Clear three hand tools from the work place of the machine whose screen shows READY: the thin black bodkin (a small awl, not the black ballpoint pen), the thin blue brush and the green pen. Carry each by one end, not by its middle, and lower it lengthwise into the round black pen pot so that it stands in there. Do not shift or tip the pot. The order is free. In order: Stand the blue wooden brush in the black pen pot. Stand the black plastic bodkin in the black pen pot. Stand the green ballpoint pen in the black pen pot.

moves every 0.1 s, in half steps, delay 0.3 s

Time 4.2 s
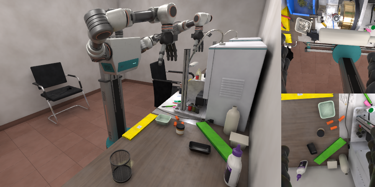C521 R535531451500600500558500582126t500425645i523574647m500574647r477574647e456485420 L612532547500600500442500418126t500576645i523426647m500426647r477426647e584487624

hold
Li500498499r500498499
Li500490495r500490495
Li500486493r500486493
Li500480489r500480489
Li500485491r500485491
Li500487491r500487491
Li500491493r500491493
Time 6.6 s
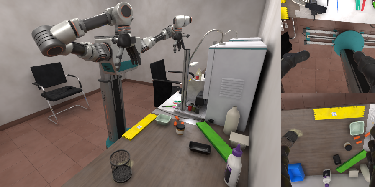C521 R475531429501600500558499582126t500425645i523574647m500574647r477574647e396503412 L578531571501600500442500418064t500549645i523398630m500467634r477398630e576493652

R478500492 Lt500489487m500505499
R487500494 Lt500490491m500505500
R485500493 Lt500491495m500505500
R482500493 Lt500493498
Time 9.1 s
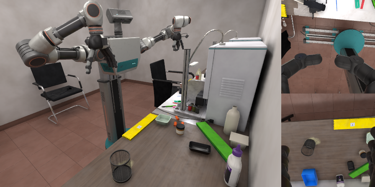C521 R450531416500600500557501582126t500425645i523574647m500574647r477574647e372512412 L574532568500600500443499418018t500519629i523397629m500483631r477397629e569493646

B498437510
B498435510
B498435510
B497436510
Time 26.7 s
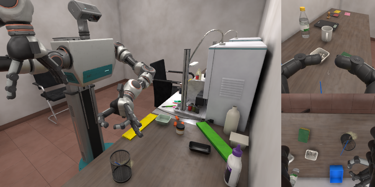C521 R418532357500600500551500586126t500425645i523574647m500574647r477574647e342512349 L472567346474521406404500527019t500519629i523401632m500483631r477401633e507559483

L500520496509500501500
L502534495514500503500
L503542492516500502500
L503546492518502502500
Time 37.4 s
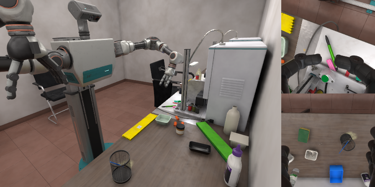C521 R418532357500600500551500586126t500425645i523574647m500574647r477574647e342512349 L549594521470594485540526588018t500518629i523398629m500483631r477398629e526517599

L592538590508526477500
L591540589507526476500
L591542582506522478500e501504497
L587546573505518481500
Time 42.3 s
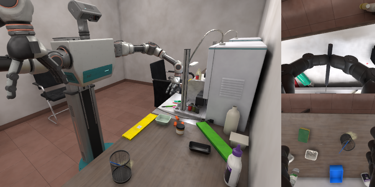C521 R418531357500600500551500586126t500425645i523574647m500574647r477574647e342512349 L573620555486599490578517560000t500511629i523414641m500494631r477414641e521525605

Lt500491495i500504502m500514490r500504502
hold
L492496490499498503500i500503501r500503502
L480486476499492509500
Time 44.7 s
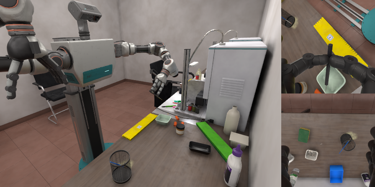C521 R418532357500600500551500586126t500425645i523574647m500574647r477574647e342512349 L512585457442561447472547584000t500511629i523422645m500494631r477422645e539527569

L461496374494472524500
L461496374494470524500e499532410
L460494372496470523500e495516401
L460494372496472523500e488520399
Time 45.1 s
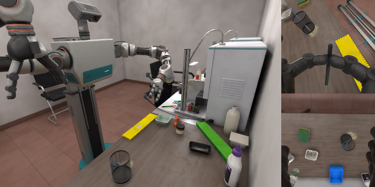C521 R418532357500600500551500586126t500425645i523574647m500574647r477574647e342512349 L504583433443551436451541577000t500511629i523422645m500494631r477422645e541532554

L461498374496472523500e480534400
L461498374496472523500
L461496374496472523500
L461496374496470523500
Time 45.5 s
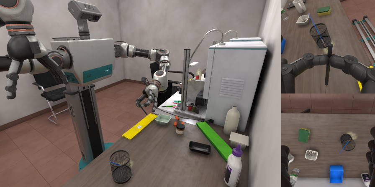C521 R418532357500600500551500586126t500425645i523574647m500574647r477574647e342512349 L494581402449538423428530563000t500511629i523422645m500494631r477422645e539539528

L459496374497470525500
L458496373497472525500
L462496377498472522500
L464498387499474520500
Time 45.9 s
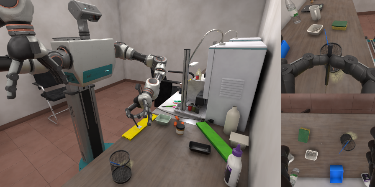C521 R418532357500600500551500586126t500425645i523574647m500574647r477574647e342512349 L486580378458530415415518549000t500511629i523422645m500494631r477422645e532548512

L470498409498478516500
L479498435498482512500t500492495m500515488
L490500463498488507500
L499502486
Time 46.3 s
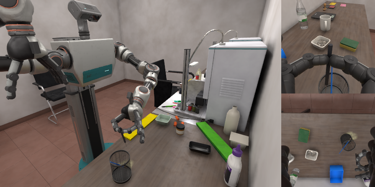C521 R418532356500600500551500586126t500425645i523574647m500574647r477574647e342512349 L477579351470522407405502532000t500511629i523422645m500494631r477422645e511561488

L501502497
L502500499
hold
L501512502
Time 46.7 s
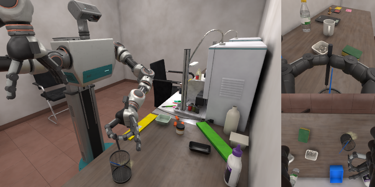C521 R418532357500600500551500586126t500425645i523574647m500574647r477574647e342512349 L476579346473521406404499527000t500511629i523422645m500494631r477422645e506564485

L503534507
L505558513
L507576517
L505582517
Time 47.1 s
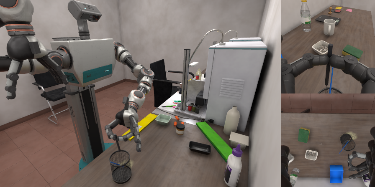C521 R418532357500600500551500586126t500425645i523574647m500574647r477574647e342512349 L476582347474521406404500527000t500511629i523422645m500494631r477422645e505566485

L504578516
L503564512
L504546509
L502528506
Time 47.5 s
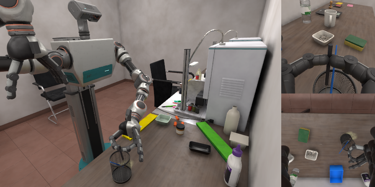C521 R418532357500600500551500586126t500425645i523574647m500574647r477574647e342512349 L477599350474521406404500527000t500511629i523422645m500494631r477422645e498577489

hold
L498502501
hold
hold
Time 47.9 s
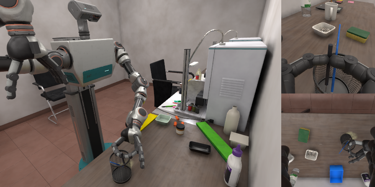C521 R418532357500600500551500586126t500425645i523574647m500574647r477574647e342512349 L478606352474521406404500527000t500511629i523422645m500494631r477422645e495581490

Lt500496498m500508495
L500502500t500499500m500501500
L501504502t500501500m500499500
Lt500502500m500498500
Lt500503500m500498500
Lt500504500i500498499m500496500r500498499
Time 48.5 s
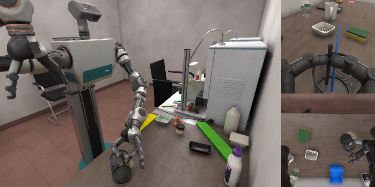C521 R418532357500600500551500586126t500425645i523574647m500574647r477574647e342512349 L478606352474521406404500527000t500511629i523422645m500493631r477422645e495581490

Lt500508500i500487493m500490500r500488494
Lt500509500i500484491m500489500r500486492
Lt500506500i500485491r500486492
Li500488491r500487491
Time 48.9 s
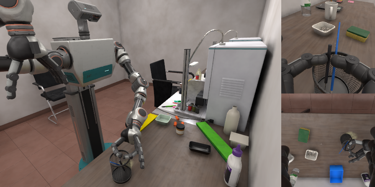C521 R418532357500600500551500586126t500425645i523574647m500574647r477574647e342512349 L478606352474521406404500527006t500514629i523421645m500490631r477421644e495581490

Li500491493r500490492
Lt500501500i500494494r500493494
hold
L501498502i500499499
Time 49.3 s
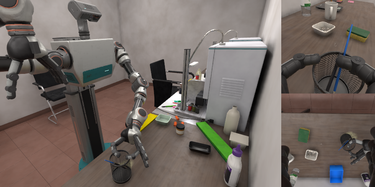C521 R418532357500600500551500586126t500425645i523574647m500574647r477574647e342512349 L478606352474521406404500527022t500521629i523403634m500481631r477403634e495581490

L504484516
L510468535i500497498r500499499
L517452560504498499500i500496496
L521442580508494499500i500498498
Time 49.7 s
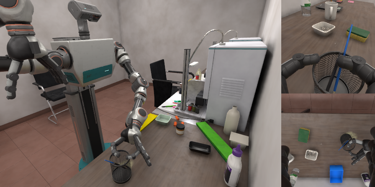C521 R418532357500600500551500586126t500425645i523574647m500574647r477574647e342512349 L478606353474521406404500527024t500522629i523401632m500480631r477398630e497581492

L520446600518486497500
L522454614526480496500e590446580
L520462621532480494500
L521470623536484492500
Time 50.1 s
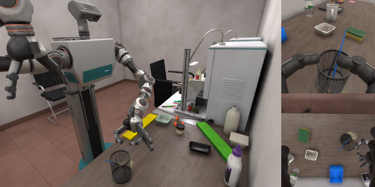C521 R418532357500600500551500586126t500425645i523574647m500574647r477574647e342512349 L482595367478525406403499523024t500522629i523398629m500480631r477398629e514575507

L524476626536496488500e575396565
L524482626534508482500e570380569
L526488625531522479500e562364574
L528494624530536477500
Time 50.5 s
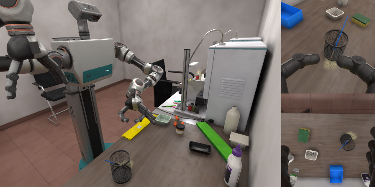C521 R418532357500600500551500586126t500425645i523574647m500574647r477574647e342512349 L487588393492547412400501509024t500522629i523398629m500480631r477397629e531559522

L528498624531544475500
Re500500500 L528498624531546475500e516336567
L530502624531546475500e499334556
L535506622529546476500e485352549
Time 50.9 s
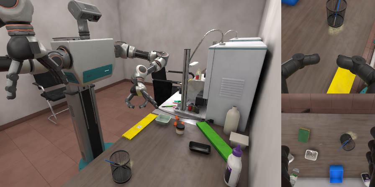C521 R418532357500600500551500586126t500425645i523574647m500574647r477574647e342512349 L492586421487566426405513529024t500522629i523398629m500480631r477397629e542531540

L541514619529546476500e482400552
L544522616530546473500e488456561
L546532615531544475500e490498562
L551538611529544476500e492518561
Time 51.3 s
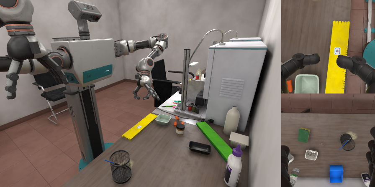C521 R418531357500600500551500586126t500425645i523574647m500574647r477574647e342512349 L499587448480582447424521561024t500522629i523398629m500480631r477397629e540503554

L556548603527542476500e494528554
L562556596527540476500e495540547
L565562593526540479500e494546545
L566564590524538480500e492550544
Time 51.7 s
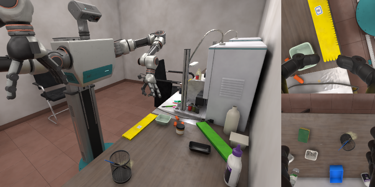C521 R418531357500600500551500586126t500425645i523574647m500574647r477574647e342512349 L509594473483594471452518586024t500522629i523398629m500480631r477397629e538507568

L569568582522534479500e491550538
L569568571520530481500e493556531
L569568550515520488500
L568566529508510493500
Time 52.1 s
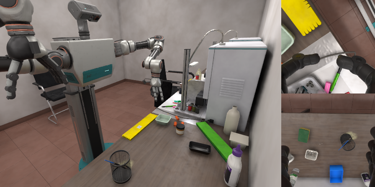C521 R418532357500600500551500586126t500425645i523574647m500574647r477574647e342512349 L523608493493599491480507598024t500522629i523398629m500480631r477397629e536517578

L555552513
L536536505
L518518502
hold
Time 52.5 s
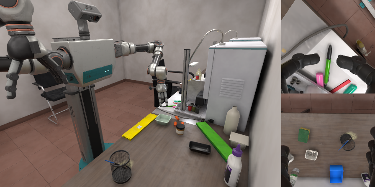C521 R418531357500600500551500586126t500425645i523574647m500574647r477574647e342512349 L537622503499600500493500600024t500522629i523398629m500480631r477397629e536525579

hold
hold
L503516503
L504532505
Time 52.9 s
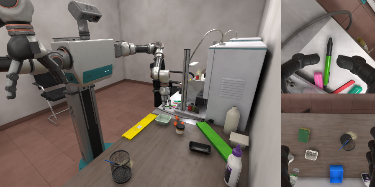C521 R418532357500600500551500586126t500425645i523574647m500574647r477574647e342512349 L541625503500600500493500600024t500522629i523398629m500480631r477397629e536526579

L501536504
L500532500
L500526500
L500518500
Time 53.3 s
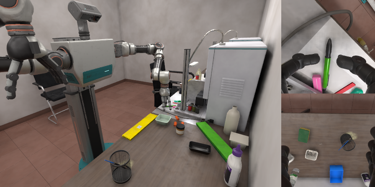C521 R418532357500600500551500586126t500425645i523574647m500574647r477574647e342512349 L541628504500600500493500600024t500522629i523398629m500480631r477397629e536528578

L500508500
hold
hold
Lt500498501m500502501
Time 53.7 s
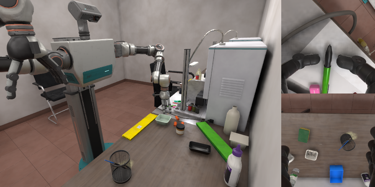C521 R418531357500600500551500586126t500425645i523574647m500574647r477574647e342512349 L541634504500600500493500600023t500522629i523398629m500481630r477397629e536531577

Lt500495501m500504501
Lm500504500
Lt500496500m500505500
Lt500497500m500505500
hold
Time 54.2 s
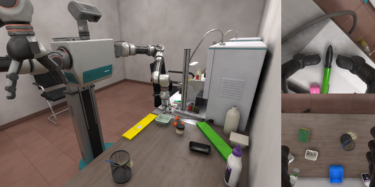C521 R418532357500600500551500586126t500425645i523574647m500574647r477574647e342512349 L541634504500600500493500600018t500519629i523398629m500483630r477397629e536531577

Lt500497501m500504501
Lt500497501m500504501
Lt500497501m500504501
Lt500499499m500503499r500501501
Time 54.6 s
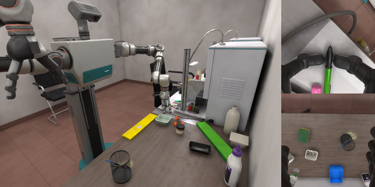C521 R418532357500600500551500586126t500425645i523574647m500574647r477574647e342512349 L541634504500600500493500600010t500516628i523398629m500488630r477397628e536531577

Lt500495497i500505504m500509495r500504503
L500506500t500491495i500506505m500514491r500506505
Lt500491495i500506505m500515491
Li500506505m500514492r500506505
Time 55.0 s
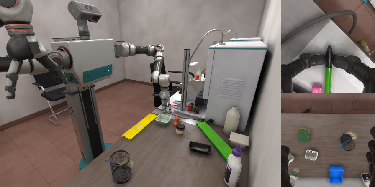C521 R418532357500600500551500586126t500425645i523574647m500574647r477574647e342512349 L541634504500600500493500600007t500515629i523398629m500490631r477397629e536531577

L498502501i500506505r500506505
L496490501496502500500i500506505r500506505
L494474500488502498500t500491495i500506505r500506505
L483450490489500500500i500507505r500507505
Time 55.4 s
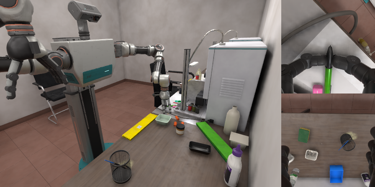C521 R418532357500600500551500586126t500425645i523574647m500574647r477574647e342512349 L541634504500600499493501600005t500514628i523401632m500492629r477400631e536531577

L473434481494500500500i500506504r500507504
L473442481r500507504
L481458484498500501500i500505503r500507504
L490480491i500505503r500507504
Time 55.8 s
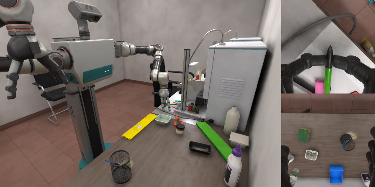C521 R418531357500600500551500586126t500425645i523574647m500574647r477574647e342512349 L539626502501600492494508599004t500514628i523408638m500492629r477408637e534528583

hold
L500500500i500503502r500506503
Li500502501r500505503
L499498498
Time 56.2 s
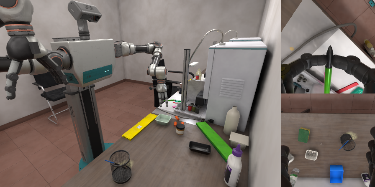C521 R418532356500600500551500586126t500425645i523574647m500574647r477574647e342512349 L535619500501600491494509599004t500514628i523414641m500492629r477415641e534526583

L488488485498496505500
L473474470493492509500
L457456451489486515500i500501501r500501500
L442442435485482521500
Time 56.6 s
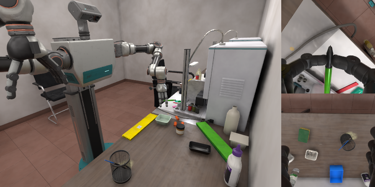C521 R418532357500600500551500586126t500425645i523574647m500574647r477574647e342512349 L535618499500600491493509599004t500514628i523417643m500492629r477421645e534526583

L434434425482480524500
L431432420481478527500t500491495i500498499e513480469
L430432416481478527500e515484462
L430436411481478527500i500497498e516494459
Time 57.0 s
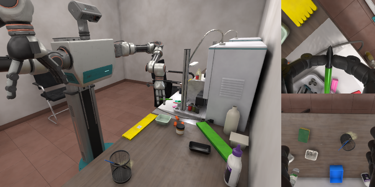C521 R418531357500600500551500586126t500425645i523574647m500574647r477574647e342512349 L526610489491598483483515597004t500514628i523417644m500492629r477423645e536524580

L434444406479478528500i500497498e515504451
L440450399479478528500
L445456393479478528500i500501500
L447462388479480528500
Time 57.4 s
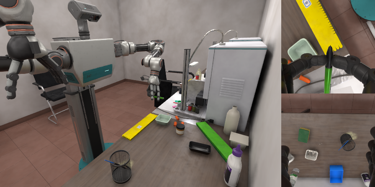C521 R418532357500600500551500586126t500425645i523574647m500574647r477574647e342512349 L510595471477592467463523590004t500514628i523415643m500492629r477423645e538521572

L450470384481480527500e509534419
L455474380480478525500i500503502e504542419
L458480379480478525500i500504502e497556417
L460484378480478525500e489568414
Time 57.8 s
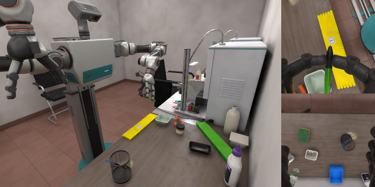C521 R418531357500600500551500586126t500425645i523574647m500574647r477574647e342512349 L498585448466580450445526579004t500514628i523415642m500492629r477423645e541525558

L464488377479478523500
L467492373479480523500
L467494373481480523500i500502500
L467494373481478523500
